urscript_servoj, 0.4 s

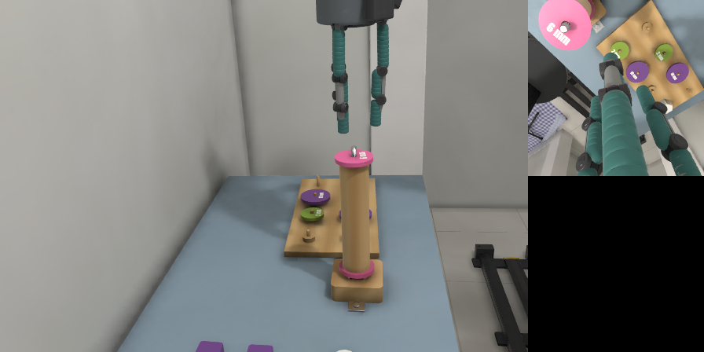R joints 9 -14 27 106 -14 54 -105, 573 11 246, 2 0 -100, 99 10 2, 48. Torso joints 836. Base. Camera 529 752 476, 23 -89 -39, -97 -21 -9
servoj([0.1558, -0.2525, 0.4650, 1.8544, -0.2455, 0.9386, -1.8295])
rq_move(159)
set_torso([0.836])
set_base([0.000, 0.000, 0.0000])

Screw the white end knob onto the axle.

servoj([0.2851, -0.1704, 0.5406, 1.8203, -0.2354, 0.8932, -1.8515])
set_base([0.000, 0.000, 0.0001])
